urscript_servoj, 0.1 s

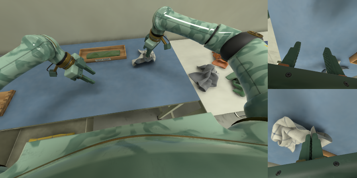R joints 82 35 -79 85 107 -98 34, 557 -169 1003, 14 13 -98, -70 71 -1, 2. L joints 66 53 -65 113 115 -91 -7, 427 166 1009, 1 -42 -91, 100 3 0, 52. Torso joints 381. Base. Camera 115 -10 1399, 47 -7 -88, -15 -99 0
servoj([1.4227, 0.6024, -1.3813, 1.4842, 1.8698, -1.7024, 0.6008]) # right
rq_move(250) # right
servoj([1.1494, 0.9250, -1.1423, 1.9778, 2.0096, -1.5871, -0.1164]) # left
rq_move(134) # left
set_torso([0.381])
set_base([0.000, 0.000, 0.0000])

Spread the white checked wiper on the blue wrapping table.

servoj([1.4848, 0.6126, -1.3564, 1.5149, 1.9741, -1.7786, 0.5254]) # right
rq_move(251) # right
servoj([1.1331, 0.9287, -1.1280, 1.9820, 2.0070, -1.5595, -0.1357]) # left
